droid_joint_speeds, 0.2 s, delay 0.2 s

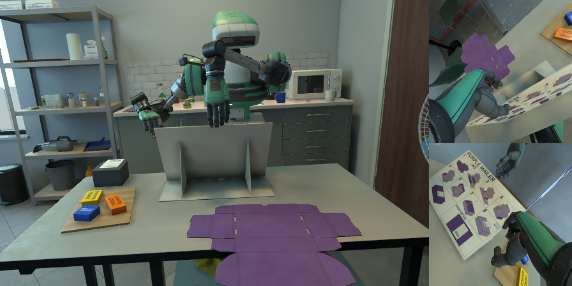R joints -22 42 34 128 82 -63 -31, 400 -319 193, 28 20 -94, 77 54 34, 30, tips 16 16 107, 16 77 108, 6 44 74, -10 40 66, -21 39 60. L joints 94 -8 -63 43 62 -103 51, 548 -78 296, -49 -3 -87, -87 -8 49, 49, tips 15 -16 124, 21 -79 125, 4 -81 125, -12 -79 122, -28 -81 109. Torso joints 284. Base. Camera 1494 6 456, -96 -8 -25, -8 100 -5

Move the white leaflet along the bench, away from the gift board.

[0.01, 0.01, 0.00, 0.00, 0.00, 0.00, 0.02, 0.69, 0.000, 0.000, 0.000, 0.000, 0.000, 0.000, 0.000, 0.000, 0.000, 0.000, 0.000, 0.000, 0.000, 0.000, 0.000, 0.00, 0.17, -0.35, 0.33, 0.31, 0.16, 0.24, 0.61, 0.000, -0.006, 0.001, 0.000, 0.015, 0.001, 0.000, 0.020, 0.000, 0.000, 0.014, 0.000, 0.000, 0.016, 0.000, -0.005, 0.000, 0.000, 0.00]
